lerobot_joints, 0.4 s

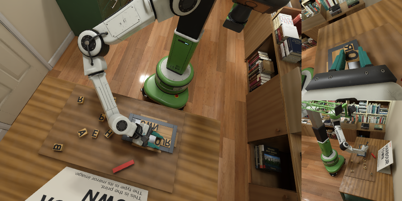R joints 47 71 -127 86 -35 40 -98, 741 173 87, -17 80 -58, 98 13 -12, 41. Torso joints 574. Base. Camera 862 155 794, -38 -16 -91, -49 87 6
{"j1.pos": 46.8, "j2.pos": 70.5, "j3.pos": -127.0, "j4.pos": 86.2, "j5.pos": -35.1, "j6.pos": 39.6, "j7.pos": -97.5, "grip.pos": 43, "t1.pos": 574.0, "forward.pos": 0.0, "left.pos": 0.0, "turn_left.pos": 0.0}

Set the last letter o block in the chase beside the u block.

{"j1.pos": 45.1, "j2.pos": 70.2, "j3.pos": -127.4, "j4.pos": 81.5, "j5.pos": -34.8, "j6.pos": 48.2, "j7.pos": -102.6, "grip.pos": 33, "t1.pos": 574.0, "forward.pos": 0.0, "left.pos": 0.0, "turn_left.pos": 0.0}
